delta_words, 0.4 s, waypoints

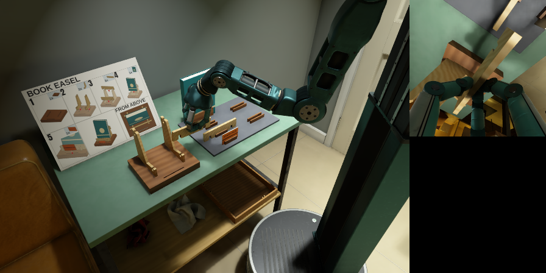R -66 600 782, -27 95 -12, 61 8 -79, 3, tips 0 -16 152, 6 3 149, -5 3 151. Base. Camera 1526, -2 63 77, 100 3 0

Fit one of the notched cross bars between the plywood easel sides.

R left 80 down 9 near 97 tipaway 1 cw 1 tipright 5 open 9t501523486i480488485m520484482 B500500500
